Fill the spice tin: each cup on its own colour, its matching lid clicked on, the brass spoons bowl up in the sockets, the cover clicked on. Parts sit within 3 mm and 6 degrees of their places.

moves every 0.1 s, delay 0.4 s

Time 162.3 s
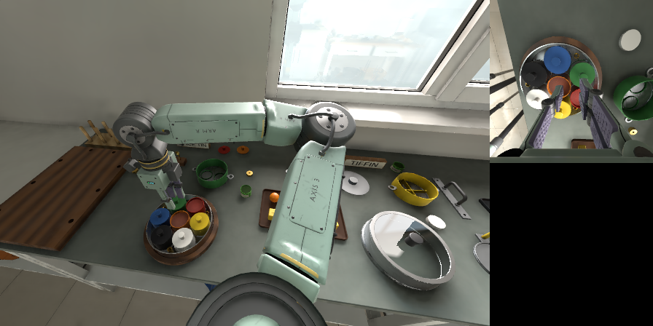C545 R450610331500600499513501599028e541555326

R516503550
R516503551
R516504549
R516505549
R515506549
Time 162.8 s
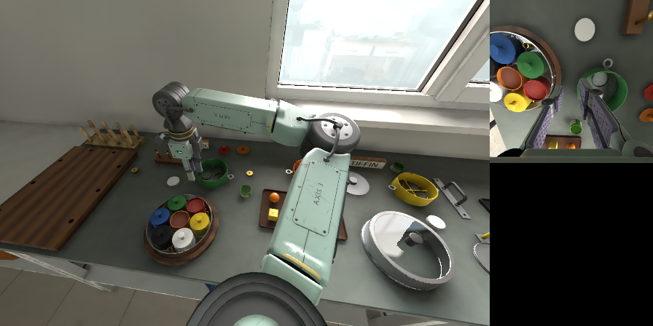C545 R459611358500600499513501599028e543560326

R515507550
R516507550
R515508549
R514511548
R513516544
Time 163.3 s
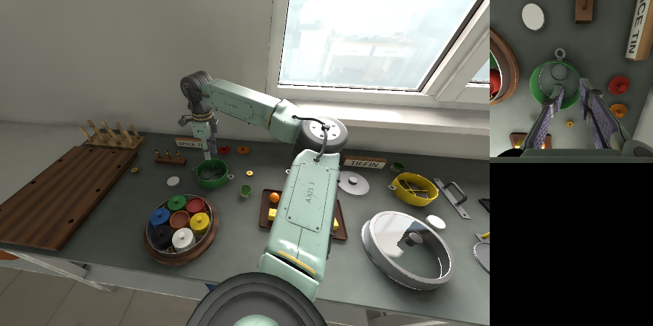C545 R468614384500600498513502599028e538563329

R509517533
R505514521
R502508510
R500503503
hold
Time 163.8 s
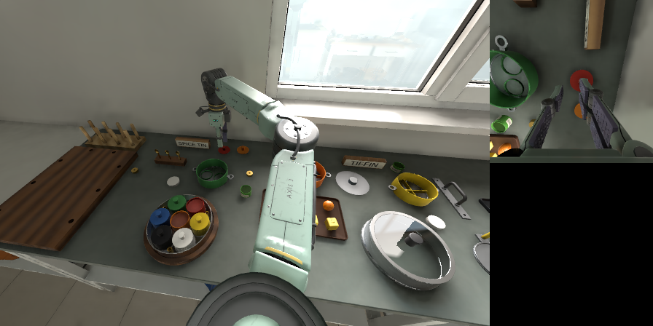C545 R475621407500600498513502599028e526567334

hold
hold
hold
R499499500
hold
